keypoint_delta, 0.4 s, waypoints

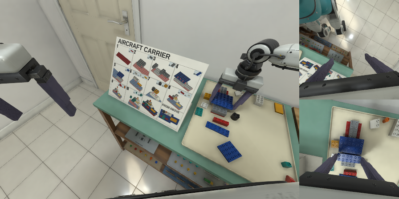R 352 446 353, 0 100 0, 88 0 -48, 95. L -274 255 169, 0 100 0, -100 0 -9, 128. Base. Camera 499, 0 77 64, 100 0 0

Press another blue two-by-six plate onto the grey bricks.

R501503502511501495491500505 L500500500 B500500500
